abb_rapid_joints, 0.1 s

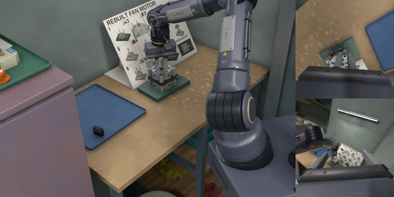R joints 11 -26 5 119 71 62 62, 348 -122 489, 55 83 -7, 78 -48 39, 110. L joints -38 60 -76 86 43 67 139, 521 264 113, 0 0 -100, 5 100 0, 16. Torso joints 570. Base. Camera -668 588 857, 80 -18 -58, -25 -97 -5
T_ROB_R: MoveAbsJ [10.7,-25.8,4.7,119.3,70.5,61.5,62.4], vmax, fine, tool0;
T_ROB_R: g_MoveTo 110.0;
T_ROB_L: MoveAbsJ [-37.8,60.4,-76.2,86.5,43.2,66.9,139.3], vmax, fine, tool0;
T_ROB_L: g_MoveTo 16.2;
Set_torso [569.7];
Set_base [0.0,0.0,0.0];

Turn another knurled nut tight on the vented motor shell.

T_ROB_L: MoveAbsJ [-37.8,61.3,-77.5,86.3,44.5,67.8,145.9], vmax, fine, tool0;
T_ROB_L: g_MoveTo 11.8;
Set_base [0.0,0.1,0.0];
